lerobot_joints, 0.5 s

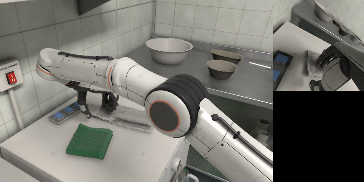R joints -42 58 42 -76 107 68, 712 370 51, 5 -7 -100, 54 -83 8, 59, tips 21 26 176, 30 106 178, 6 106 178, -18 107 173, -39 110 155. Torso joints 431. Camera -22 363 546, 85 -18 -49, -19 -98 2
{"j1.pos": -41.5, "j2.pos": 57.6, "j3.pos": 41.5, "j4.pos": -75.6, "j5.pos": 107.4, "j6.pos": 68.2, "grip.pos": 43, "thumb_x.pos": 21.5, "thumb_y.pos": 26.4, "thumb_z.pos": 176.4, "index_x.pos": 29.7, "index_y.pos": 106.1, "index_z.pos": 178.0, "middle_x.pos": 6.0, "middle_y.pos": 106.4, "middle_z.pos": 177.7, "ring_x.pos": -17.9, "ring_y.pos": 107.1, "ring_z.pos": 172.7, "little_x.pos": -39.2, "little_y.pos": 109.5, "little_z.pos": 155.1, "t1.pos": 430.5}

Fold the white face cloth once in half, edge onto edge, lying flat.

{"j1.pos": -39.5, "j2.pos": 39.8, "j3.pos": 65.8, "j4.pos": -67.2, "j5.pos": 86.2, "j6.pos": 68.9, "grip.pos": 43, "thumb_x.pos": 21.7, "thumb_y.pos": 26.1, "thumb_z.pos": 176.1, "index_x.pos": 29.6, "index_y.pos": 106.5, "index_z.pos": 177.9, "middle_x.pos": 6.0, "middle_y.pos": 106.4, "middle_z.pos": 177.8, "ring_x.pos": -17.9, "ring_y.pos": 107.2, "ring_z.pos": 172.6, "little_x.pos": -39.2, "little_y.pos": 109.7, "little_z.pos": 155.1, "t1.pos": 430.5}
